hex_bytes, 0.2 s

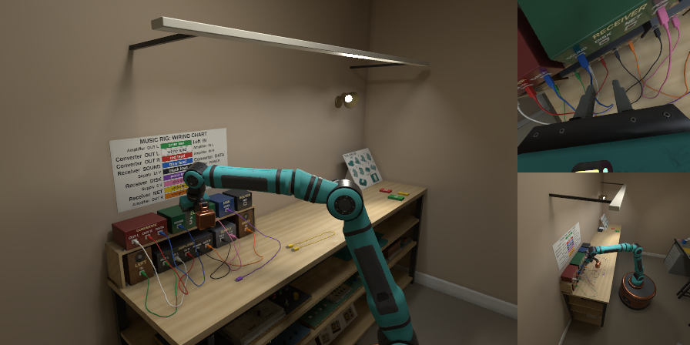R -281 510 1265, -19 94 28, 86 2 52, 32. Camera 733, 0 24 97, 100 1 0

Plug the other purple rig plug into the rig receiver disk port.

5F39CB8D1730641BE1B5D
